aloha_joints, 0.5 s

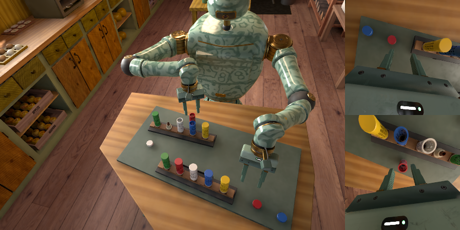R joints 109 34 -82 120 128 -113 -83, 458 -93 103, 15 8 -98, 44 -90 0, 44. L joints 90 21 -53 66 88 -109 -120, 726 182 90, 42 -7 -91, -15 -99 0, 45. Torso joints 210. Base. Camera 1092 89 808, -62 -27 -74, -29 95 -11
[1.576, 0.370, -0.929, 1.157, 1.533, -1.903, -2.099, 0.41, 1.908, 0.592, -1.425, 2.095, 2.230, -1.976, -1.447, 0.40, 0.210, 0.000, 0.000, 0.000]

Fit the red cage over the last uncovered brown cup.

[1.594, 0.365, -0.904, 0.801, 1.289, -1.592, -2.300, 0.41, 1.908, 0.592, -1.425, 2.095, 2.231, -1.976, -1.447, 0.40, 0.210, 0.000, 0.000, 0.000]
